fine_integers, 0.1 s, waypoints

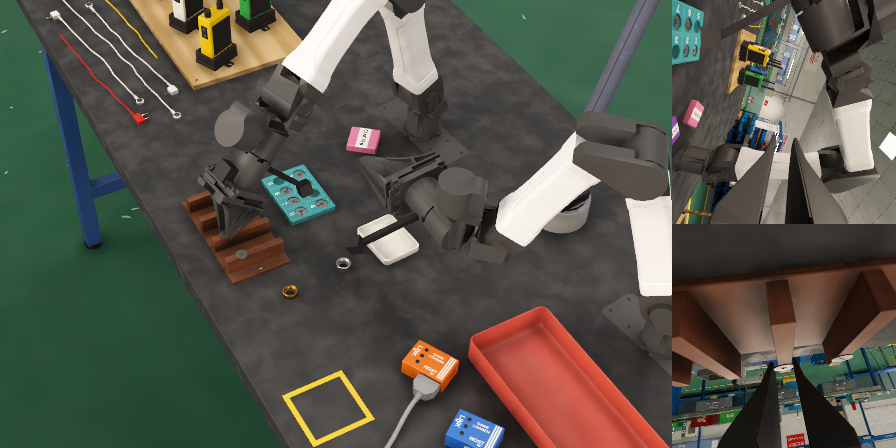R 504 -247 890, 66 2 -75, -3 100 0, 18. L 319 -127 1027, -10 -99 4, 12 2 99, 16. Camera 1095 893 2207, -40 -57 -71, -82 57 1
50388,-24733,89004,-379,24171,142,1805,31854,-12719,102706,15372,117,-1771,1600

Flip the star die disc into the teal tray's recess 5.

50269,-24451,89103,-1130,24168,270,1710,31861,-12704,102645,15374,245,-1895,1602
